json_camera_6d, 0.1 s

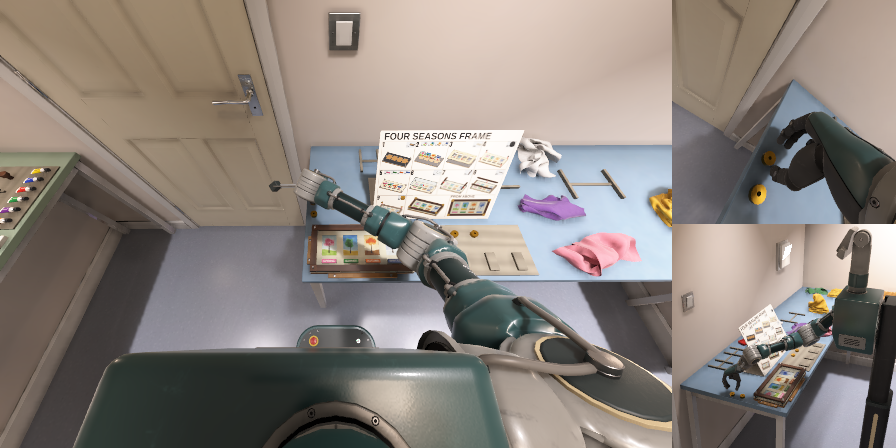R -83 -103 812, 0 46 89, 0 -89 46, 34, tips 15 22 124, 24 71 126, 6 71 126, -10 41 66, -21 39 60. Base. Head 0 62. Camera 1495, 0 -47 -88
{"arm": {"position": [-0.083, -0.103, 0.812], "rotation": [-1.000, 0.003, 0.001, -0.002, -0.889, 0.458], "gripper": 0.034, "thumb": [0.015, 0.022, 0.124], "index": [0.024, 0.071, 0.126], "middle": [0.006, 0.071, 0.126], "ring": [-0.010, 0.041, 0.066], "little": [-0.021, 0.039, 0.060]}, "base": [0.000, 0.000, 0.000], "head": [0.001, 1.081]}

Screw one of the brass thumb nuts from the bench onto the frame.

{"arm": {"position": [-0.084, -0.102, 0.815], "rotation": [-1.000, 0.003, 0.000, -0.002, -0.889, 0.458], "gripper": 0.034, "thumb": [0.015, 0.022, 0.124], "index": [0.024, 0.071, 0.126], "middle": [0.006, 0.072, 0.126], "ring": [-0.010, 0.041, 0.066], "little": [-0.021, 0.039, 0.060]}, "base": [0.000, 0.000, 0.000], "head": [0.000, 1.081]}
